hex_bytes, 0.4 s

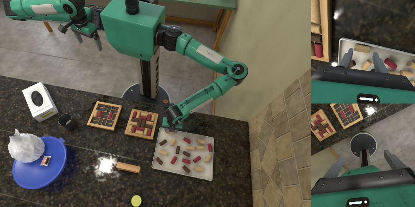R -325 615 693, 0 100 0, -89 0 45, 110. L 98 999 386, -1 100 -2, 99 0 -14, 53. Base. Camera 1049, 0 87 50, 100 0 0

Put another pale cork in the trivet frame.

8008008008008008000008017FB807800800800847800800800
